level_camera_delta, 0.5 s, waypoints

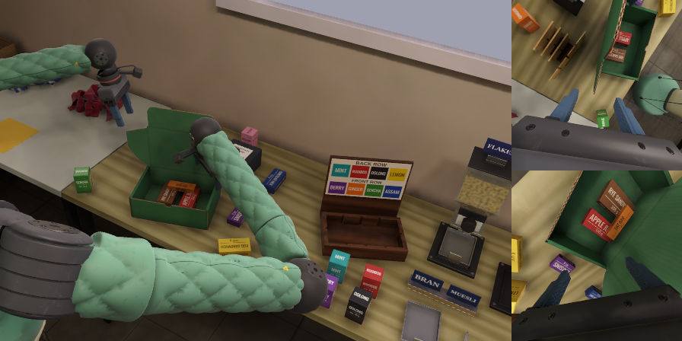R -91 985 1186, 1 94 33, -61 -25 75, 101. L -358 874 1313, 23 97 -4, -18 0 -98, 64. Base. Camera 1143, 3 63 78, 100 -5 0

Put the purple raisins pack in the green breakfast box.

R570515474480557538500 L501500500 B500500500
